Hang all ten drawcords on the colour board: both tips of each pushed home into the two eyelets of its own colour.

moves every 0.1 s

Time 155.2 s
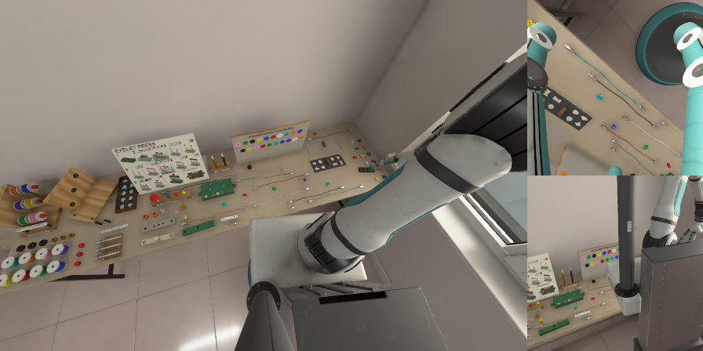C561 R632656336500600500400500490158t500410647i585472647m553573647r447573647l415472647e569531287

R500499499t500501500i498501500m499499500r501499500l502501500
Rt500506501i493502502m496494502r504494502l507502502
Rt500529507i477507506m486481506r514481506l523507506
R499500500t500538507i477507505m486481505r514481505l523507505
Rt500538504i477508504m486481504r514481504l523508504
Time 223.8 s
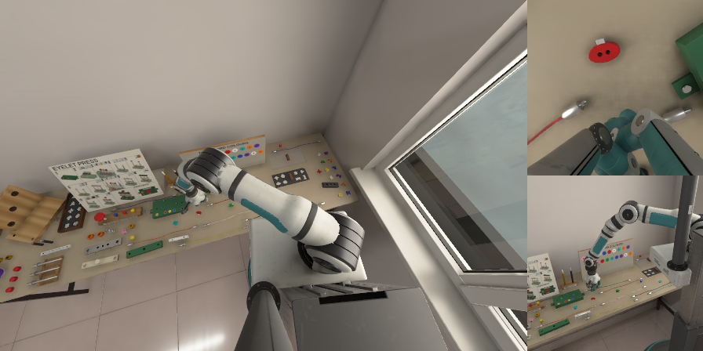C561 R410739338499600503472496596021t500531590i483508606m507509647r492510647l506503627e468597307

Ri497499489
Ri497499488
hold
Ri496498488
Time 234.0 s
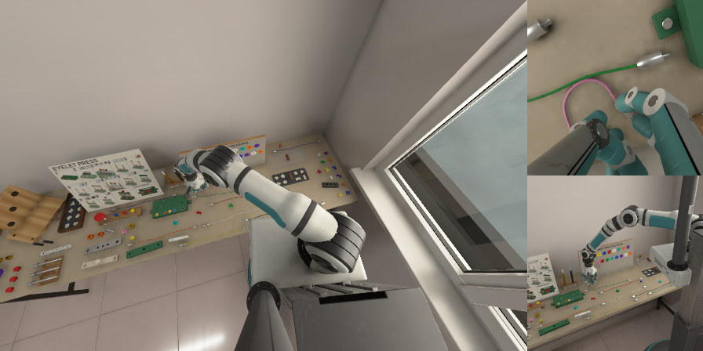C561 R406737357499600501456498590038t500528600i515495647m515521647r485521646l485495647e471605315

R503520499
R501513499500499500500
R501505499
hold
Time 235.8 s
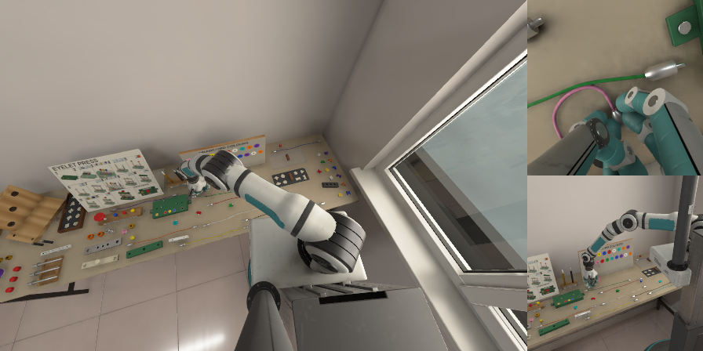C561 R406743357499600501454499589022t500528600i515495647m511510646r490510647l485495647e471611315

hold
hold
hold
hold
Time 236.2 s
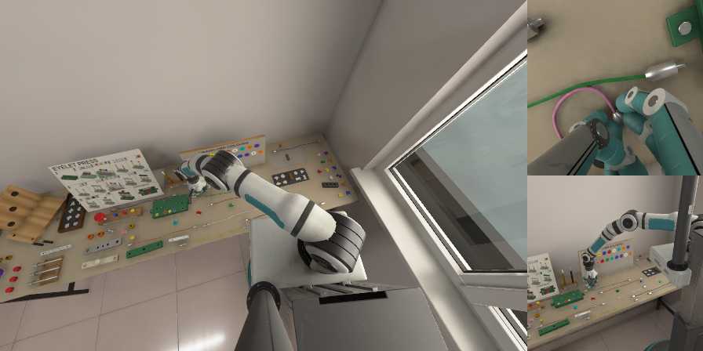C561 R406743357499600501454499589023t500528600i515495647m511512646r490512646l485495647e471611315

R500498500
hold
hold
hold
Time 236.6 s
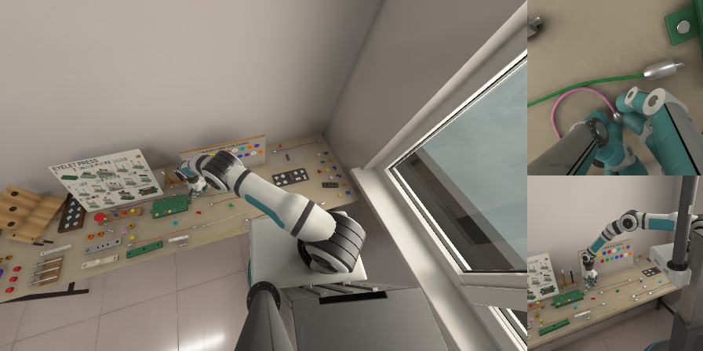C561 R406743357499600501454499589024t500528600i515495647m511512646r490512646l485495647e471611315

R501489499
R501477499
R500464499
R501455499500501500500
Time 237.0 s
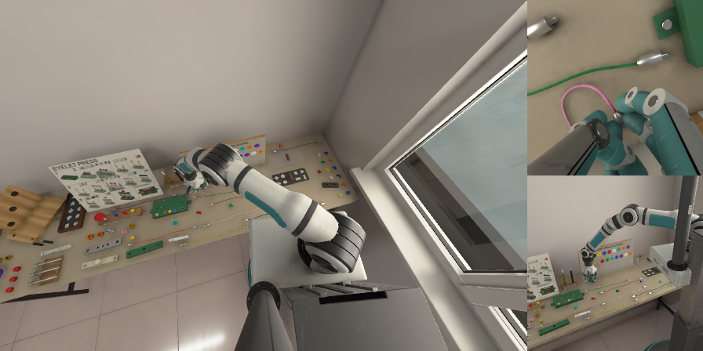C561 R406732357499600501455498589024t500528600i515495647m511512646r490512646l485495647e471603315

R501449501500503500500
R502446504501505500500
R502446507502506500500
R501446509502507500500
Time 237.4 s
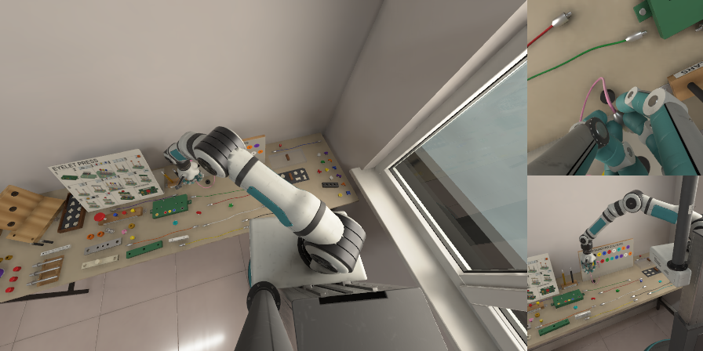C561 R406709360498600504462496592024t500528600i515495647m511512646r490512646l485495647e475585313

R501446509502507500500
R501447509502507500500
R499448509502506500500
R497451509503504500500
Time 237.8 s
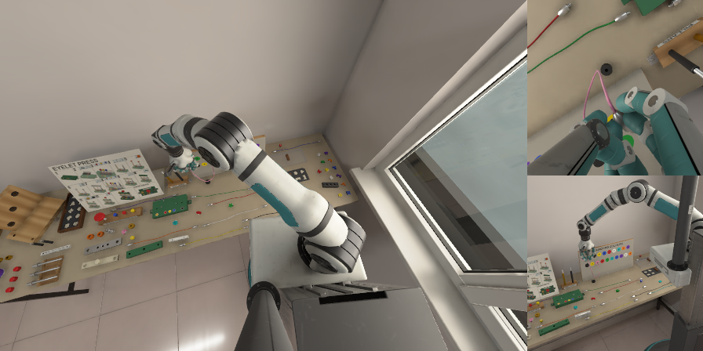C561 R405686364498600507471493595024t500528600i515495647m511512646r490512646l485495647e480573311

R494458510504501501500
R491467509504499502500
R493477509502500501500
R497484508499501500500
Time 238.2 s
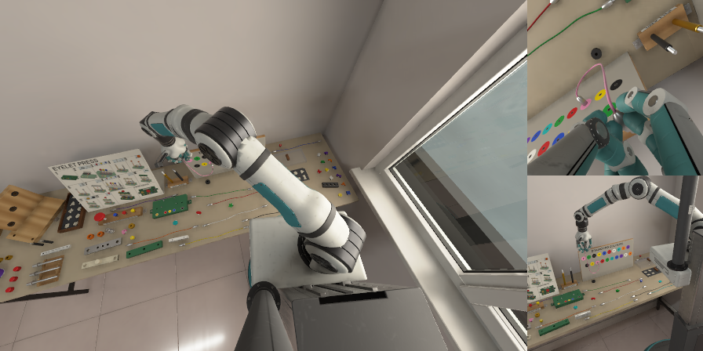C561 R402673369497599511471489595024t500528600i515495647m511512646r490512646l485495647e482568310

R500491505
hold
hold
hold
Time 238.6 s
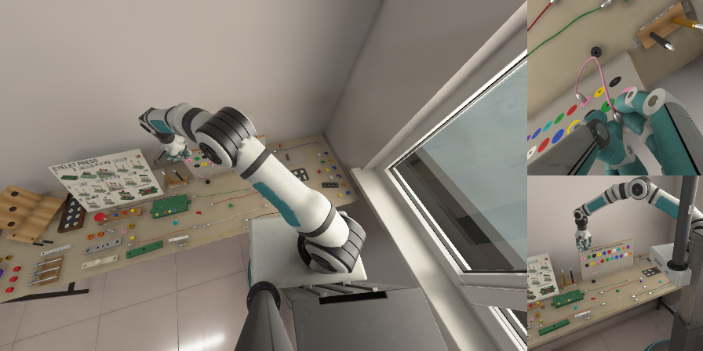C561 R402672370497599510472490595024t500528600i515495647m511512646r490512646l485495647e482569311

hold
hold
hold
hold
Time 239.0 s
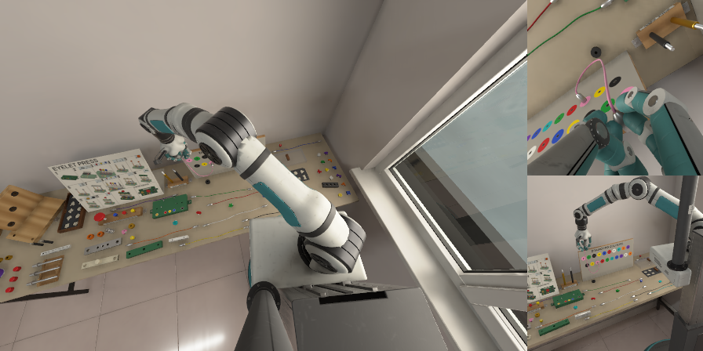C561 R402672370497599510472490595024t500528600i515495647m511512646r490512646l485495647e482569311

hold
R499501508498501500500
R496503517497501499500
R496508521496500499500
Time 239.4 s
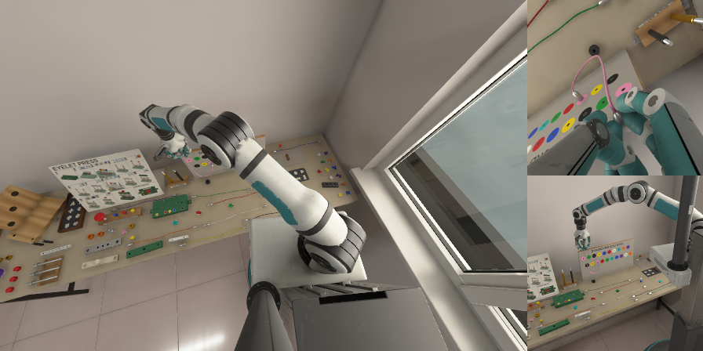C561 R400673375498600507472493596024t500528600i515495647m511512646r490512646l485495647e480574313

R497510518496500499500
R499510510
R501508502
R502504499
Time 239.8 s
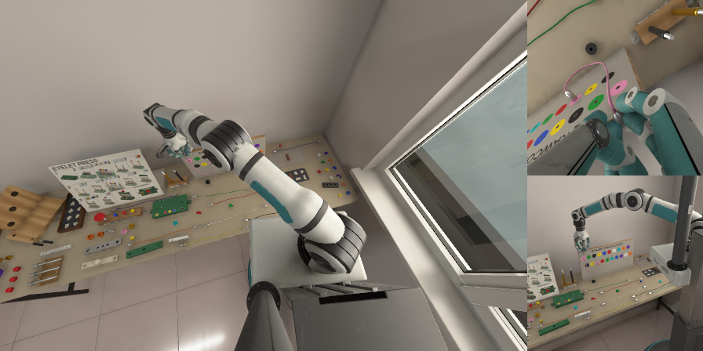C561 R399678379499600503472496596024t500528600i515495647m511512646r490512646l485495647e479584317

hold
hold
R501499499
hold
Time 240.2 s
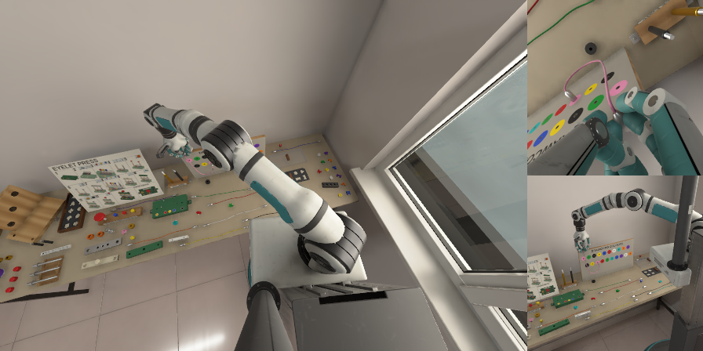C561 R399678379499600504472496596023t500528600i515495647m511512646r490512646l485495647e478584318

hold
Rm506508500r494508500
hold
Rm506508499r494508499
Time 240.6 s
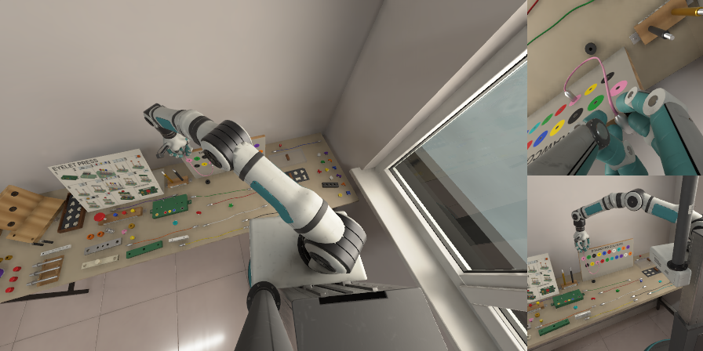C561 R399678379499600504472496596033t500528600i515495647m515517646r486518646l485495647e478585318

Rm506508500r494508500
Rm502504501r498504501
Rm499501501r500501501
Rr502499501
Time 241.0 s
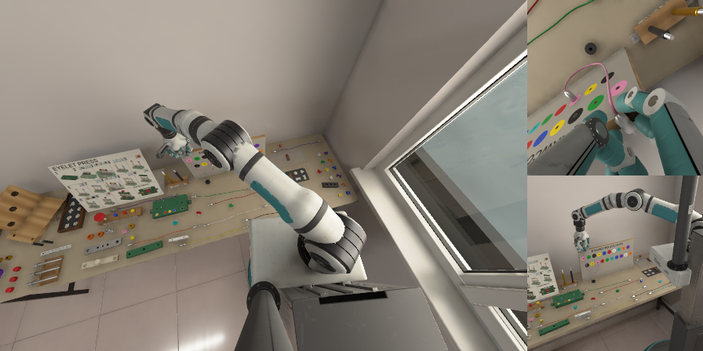C561 R399678379499600504472496596040t500528600i515495647m517522646r483522647l485495647e478585318

hold
hold
hold
hold
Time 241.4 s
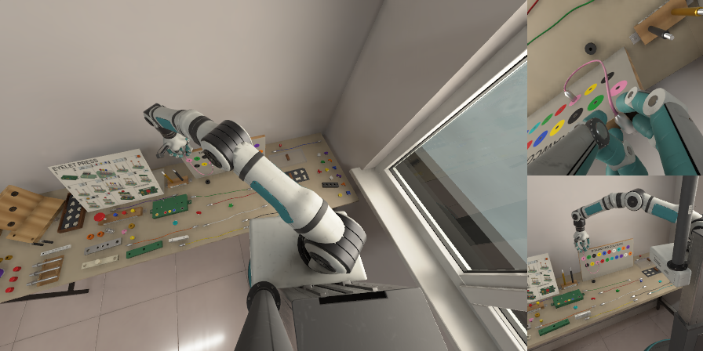C561 R399678379499600504472496596038t500528600i515495647m516521646r484521647l485495647e478585318

R502499498
hold
hold
hold
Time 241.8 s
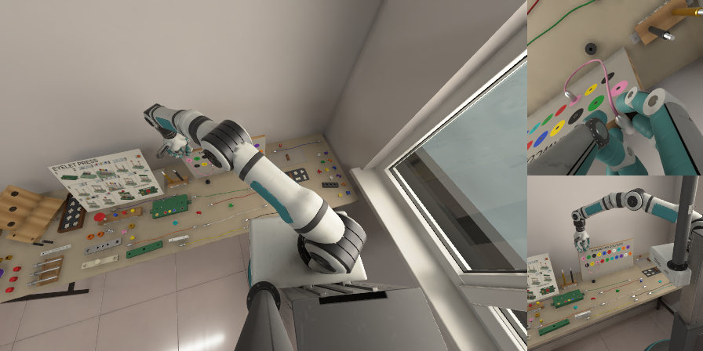C561 R399678379499600504472496596038t500528600i515495647m516521646r484521647l485495647e478584317

hold
hold
hold
hold
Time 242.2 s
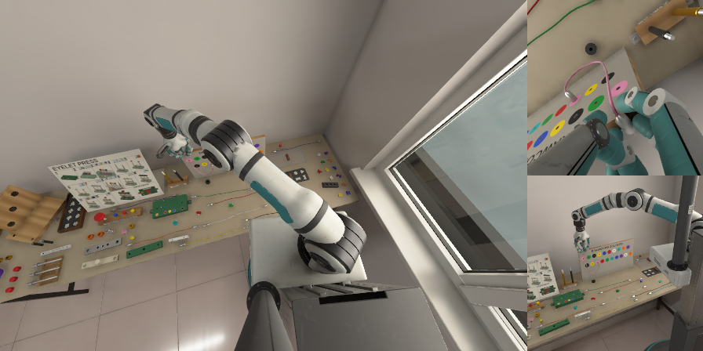C561 R399678379499600504472496596038t500528600i515495647m516521646r484521647l485495647e478584317

R502499499503500501500
R502500498506500502500
R502500496508499502500
R502500497510499502500
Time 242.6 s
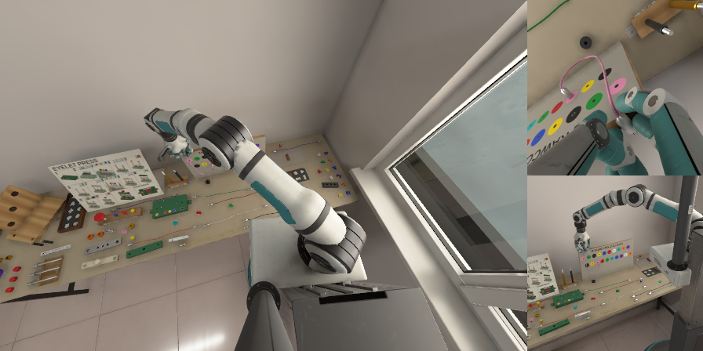C561 R400679378496599513472486595038t500528600i515495646m516521646r484521647l485495647e479579315

R501501497510499503500
R501501497509499503500
R502501498509500503500
R502500499508500502500
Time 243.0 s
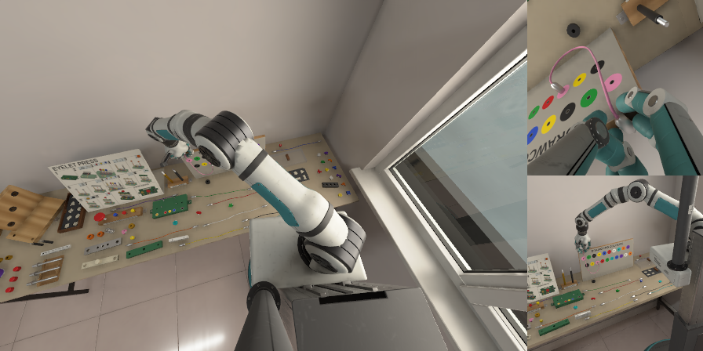C561 R399680378492596526472472592038t500528600i515495646m516521646r484521647l485495647e480572311

hold
R501499499502500501500
R501499499
R501499498500500500500
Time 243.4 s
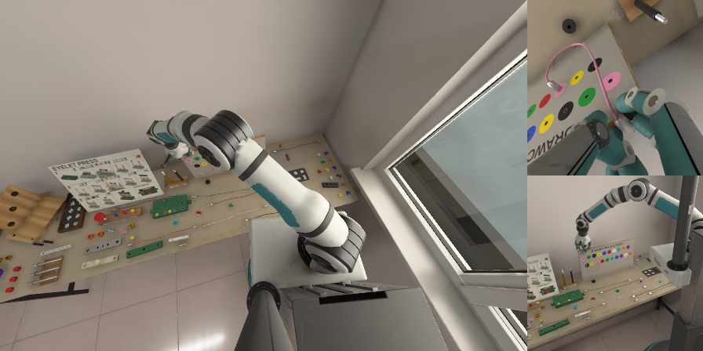C561 R399680378491595529472469591038t500528600i515495647m516521646r484521647l485495647e480571310

hold
R502499499
Ri489504498m496495501r504495500l511504498
Ri485505493l515505493
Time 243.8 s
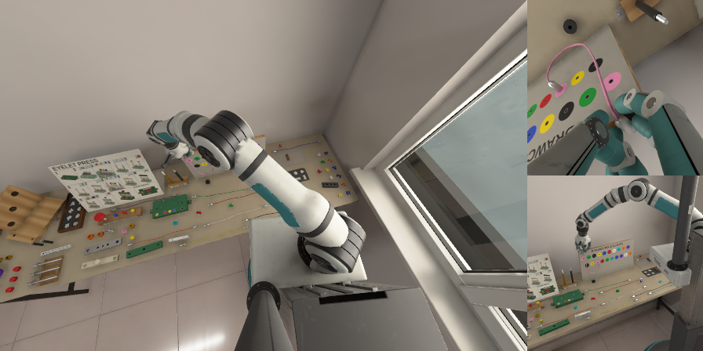C561 R399680378491595529472470591035t500528600i511496646m515519647r485520647l489496646e480571310

Ri484506492l516506492
Rm497497499r504495499
Rm496495497r505494498l510502493
Rm495494496r506494497
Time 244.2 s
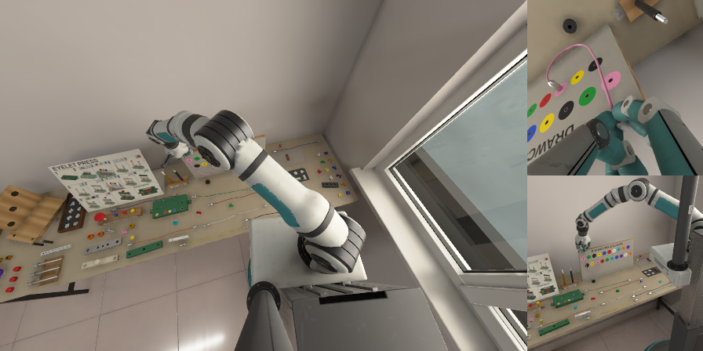C561 R399679379491595529472469591031t500528600i507499644m513517647r487517648l492499645e480571310

Rm494494496r506494496
Ri486502490m493495496r506494495
Ri481503486m493496497
Ri481502486m492497497r507495495
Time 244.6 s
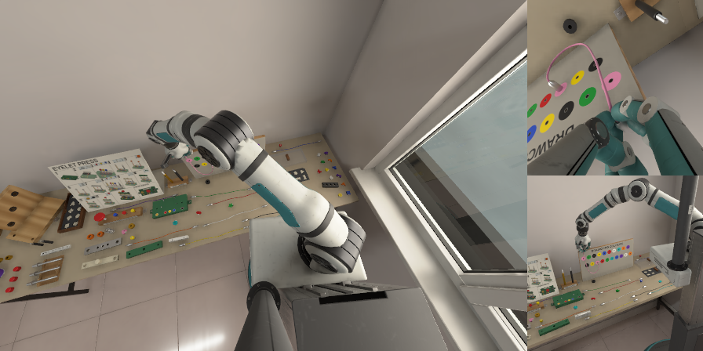C561 R399680378491595529472470591028t500528600i506499644m512515646r488515646l491499644e480571310

Rm492499498r507496495
Rm492501499r508498496
Rm492503500r508500498
R501498499
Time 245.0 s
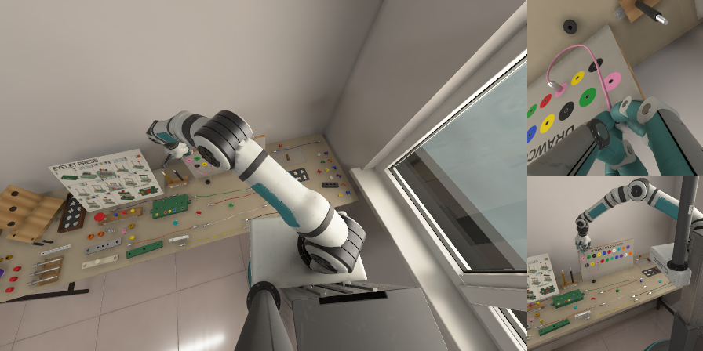C561 R399680378491595529472470591029t500528600i506499644m511516647r487516646l491499644e480571310

R502494497501500500500
R503490492502500501500m501501500r502501501
R506490480505500502500m502500499
R509494471508501502500m502500498r504501501
